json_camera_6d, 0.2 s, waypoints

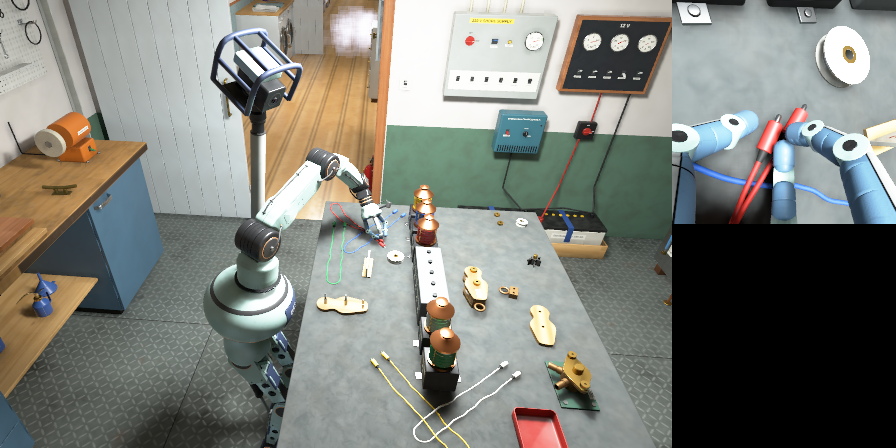R 194 53 1978, 37 93 0, -73 29 -62, 18, tips 0 -32 146, 9 5 146, -9 5 146. Base. Camera 1196, 1 -82 -57
{"arm": {"position": [0.194, 0.053, 1.978], "rotation": [0.578, -0.231, -0.783, -0.726, 0.293, -0.622], "gripper": 0.018, "thumb": [0.000, -0.032, 0.146], "index": [0.009, 0.005, 0.146], "middle": [-0.009, 0.005, 0.146]}, "base": [0.000, 0.000, 0.000]}

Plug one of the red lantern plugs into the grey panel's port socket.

{"arm": {"position": [0.194, 0.061, 1.983], "rotation": [0.580, -0.234, -0.780, -0.723, 0.294, -0.626], "gripper": 0.018, "thumb": [0.000, -0.032, 0.146], "index": [0.009, 0.006, 0.147], "middle": [-0.009, 0.005, 0.146]}, "base": [0.000, 0.000, 0.000]}
